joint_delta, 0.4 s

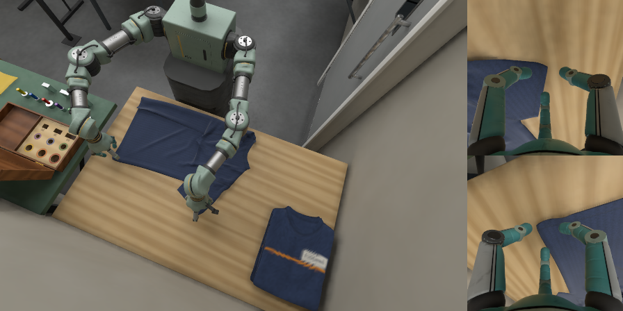R joints 96 26 -103 62 -112 95 53, 651 -213 850, 9 0 -100, -68 73 -6, 51, tips 0 -33 147, 29 17 147, -29 17 147. L joints 90 20 -88 35 -123 89 5, 743 276 853, 29 2 -96, 92 26 28, 52, tips 0 35 146, 29 -17 146, -29 -17 146. Torso joints 256. Base. Camera 777 414 1822, -32 -8 -94, -36 93 4

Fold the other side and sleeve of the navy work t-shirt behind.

R467475497448505483467486t500506500i495496500m506496500 L470482508456506462491489t500493500i496502500m504502500
